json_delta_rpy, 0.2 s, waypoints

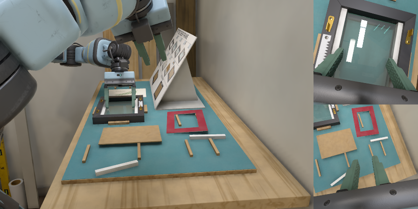R 472 -217 279, 37 44 -82, 92 -29 26, 26. L 431 168 38, -10 -48 -87, -98 19 1, 86. Base. Camera 333 -789 384, 23 91 -34, 97 -25 -2

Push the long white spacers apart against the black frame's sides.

{"right": {"position": {"x": -0.2, "y": 0.1, "z": 0.3}}, "left": {"position": {"x": 0.0, "y": -0.1, "z": 17.8}, "rotation": {"roll": 0.1, "pitch": 0.0, "yaw": 0.0}, "grip": 0.73}}
